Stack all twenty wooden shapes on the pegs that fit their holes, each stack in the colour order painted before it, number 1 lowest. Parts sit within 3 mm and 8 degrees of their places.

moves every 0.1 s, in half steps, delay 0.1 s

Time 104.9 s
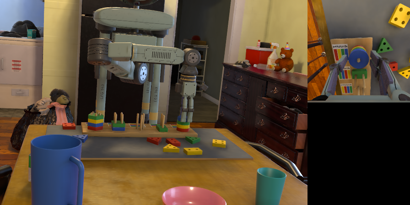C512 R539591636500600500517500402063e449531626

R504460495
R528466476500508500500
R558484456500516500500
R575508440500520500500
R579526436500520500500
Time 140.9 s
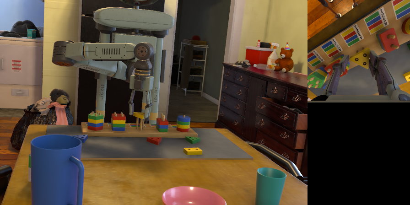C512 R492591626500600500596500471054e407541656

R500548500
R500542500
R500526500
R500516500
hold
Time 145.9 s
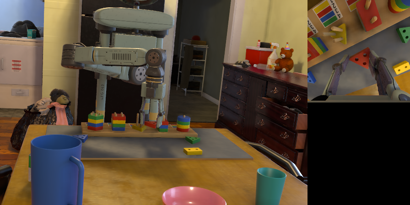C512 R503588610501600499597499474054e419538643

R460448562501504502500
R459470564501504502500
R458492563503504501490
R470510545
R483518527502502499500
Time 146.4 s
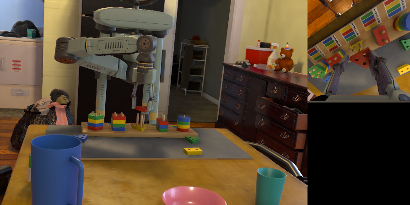C512 R493581625500600500596500471054e409536655

R495514512
hold
R500500500
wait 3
R500504500
R500508500
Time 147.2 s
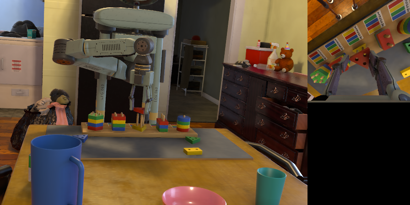C512 R492583626500600500596500470054e408537656

R500514500
R500516500
R500522500
R500528500
R500536500
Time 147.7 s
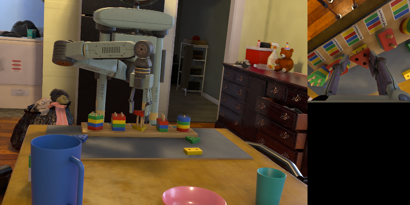C512 R492587626500600500596500470054e407539656

R500540500
R500536500
R500528500
R500520500e501498502
R500514500e501496502
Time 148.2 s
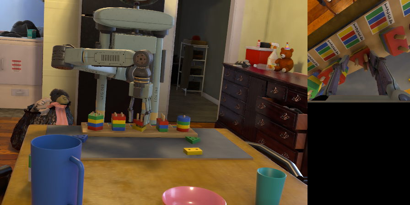C512 R492596626500600500596500470054e407543656

Re500502500
R500502500
hold
hold
R500502500500502500510
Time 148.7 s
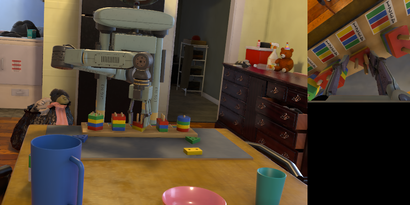C512 R492598626500600500596500470054e407543656

hold
R500500500500500500500
hold
R500488500
R500468500
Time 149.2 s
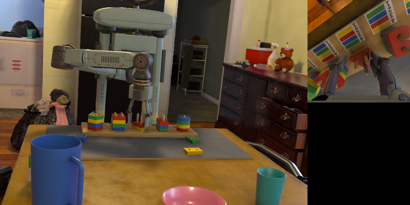C512 R492597626500600500595500470064e407543656

R499442498
R496418497
R479418486500498500503
R452436469500494500500e486468537
R429464451501492502500e478472548
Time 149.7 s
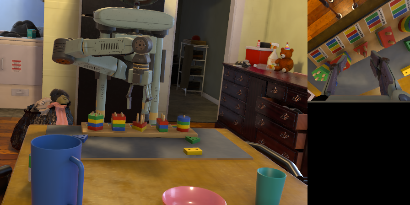C512 R487579623500600500596499472066e406535660

R416486443501490502500e477496542
R409504439500490500500e477512537
R412518440500490500500e479502538
R413528442498490501500e485502531
R417538445499492503500e485518519
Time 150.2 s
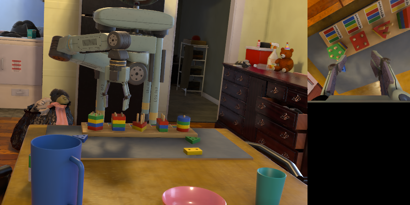C512 R465580608501600500598499481067e401535670

R418546444498492501500
R418552444498490501500
R423554448498490501500
R429554451498490501500
R446548463498492501500
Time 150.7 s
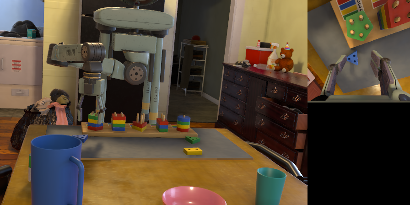C512 R444593594501600500599499489067e398544671

R464542474499492503500
R481528485
R493512495
hold
R500500500
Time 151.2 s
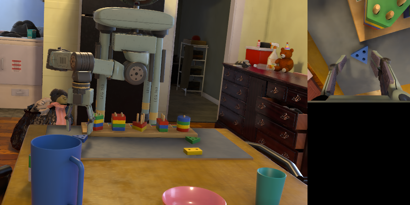C512 R439599591500600500600500493067e398548670

hold
R500506500
R500516500
R502526499
R502528499
R500522500500498500490
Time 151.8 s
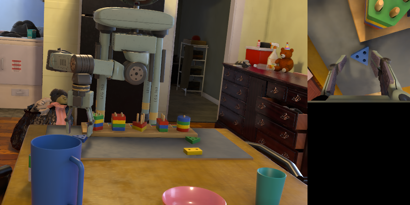C512 R439603590500600500600500493067e397550670

R500514500
R501508502
hold
hold
R500500500500500500489
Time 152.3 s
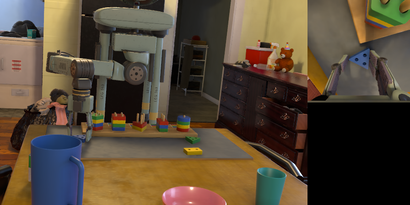C512 R439606591500600500600500494057e397551670

hold
hold
hold
R500496500
R504480503
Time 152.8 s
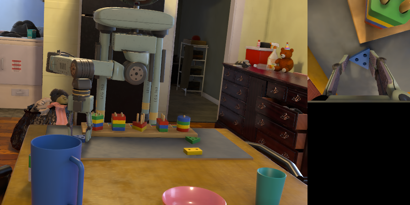C512 R439606591500600500600500494054e397551670

R511462508500502500500
R531446520500504500500
R552438534500508500500
R564434545500510500500
R572434550501510497500
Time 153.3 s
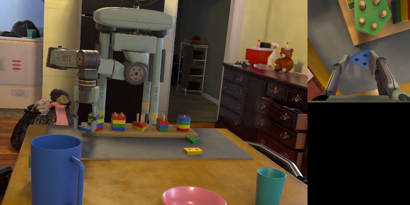C512 R447594596499600500599501489054e398543671

R574438551501510497500
R580444553502510499500
R586458556502508499500
R587474558502508499500
R591488561502510499500
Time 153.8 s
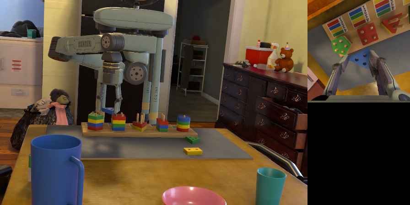C512 R468580610500600499598500481054e402533669

R591498561502510499500
R587508558502510499500e526470473
R579512551501510497500e526474473
R559518539501508497500e520484478
R535520524501506497500
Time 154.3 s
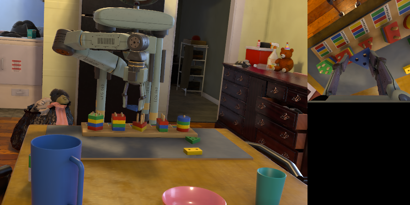C512 R489581625499600500596501472054e408526662

R514514509
hold
hold
hold
R500504500
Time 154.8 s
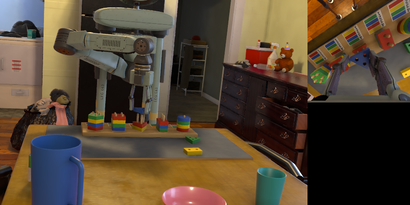C512 R492583626500600500596500471054e409526661

R503508501
R503512501
R500516500
R500524500
R500530500
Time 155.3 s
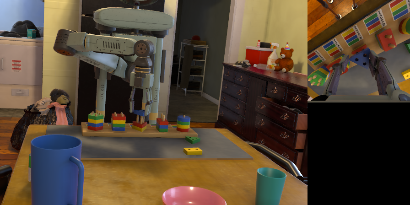C512 R492587627500600500596500470054e408528660

R500532500
R500532500
R500524500
R500516500
hold
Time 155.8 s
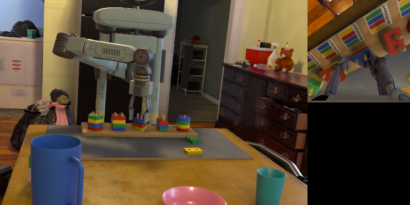C512 R492594627500600500596500470054e408531659

hold
hold
R500500500500500500510
R500500500500500500509
hold
hold
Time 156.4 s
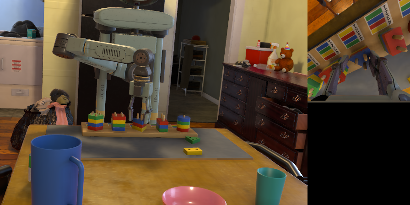C512 R492594627500600500596500471062e408531659

R500498500
R500480500
R501458497500502500500
R514440488500512500500
R529438473500526500486e532468474
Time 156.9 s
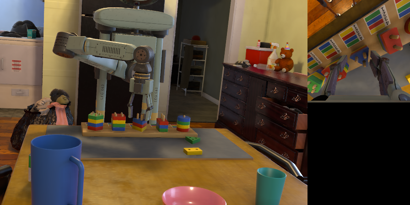C512 R493588626500600500595500469063e409527659

R552460452500534500500e547494439
R567492438500534500500e561514418
R575514429500534500500e573510419
R575522431500534500500
R573526432498534501500
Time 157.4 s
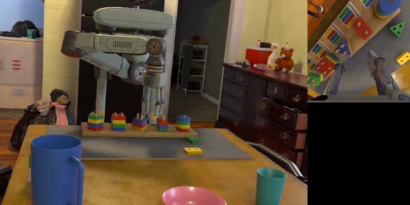C512 R508583612500600501582500443049e425527641

R574528430498534501500
R574528430497532499500
R575528429497532499500
R577530428497534499500
R575530431499534498500
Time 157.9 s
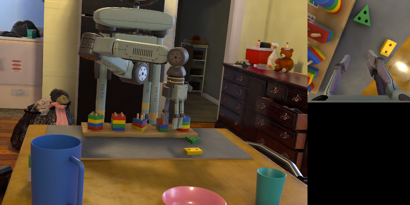C512 R528590593499600501561501421049e447528627

R568530437499534498500
R560530441497532499500
R546530455497530499500
R530528471497524499500
R513518486497514499500
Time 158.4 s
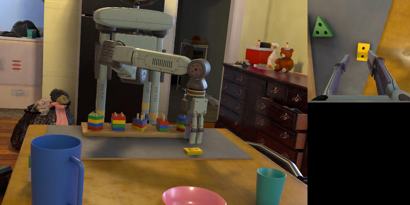C512 R543598579500600501535501406049e464533621

hold
hold
hold
R499512498
R499522498
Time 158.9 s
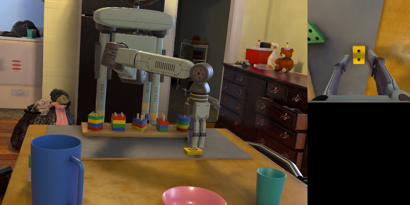C512 R544599578500600500532500405049e465534621

R500530500
R501526502500500500491
R501520502
R500510500
hold
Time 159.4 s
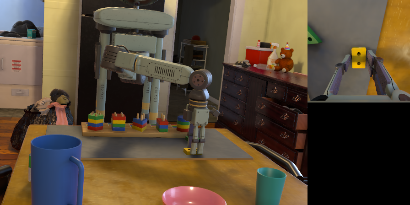C512 R544605578500600500532500405040e464537620

hold
R500500500500500500488
hold
hold
hold
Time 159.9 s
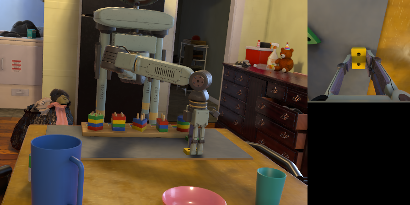C512 R544606578500600500532500405037e464537620

hold
R500490500
R498478501500504500500
R492466511500516500500
R487460523500530500500
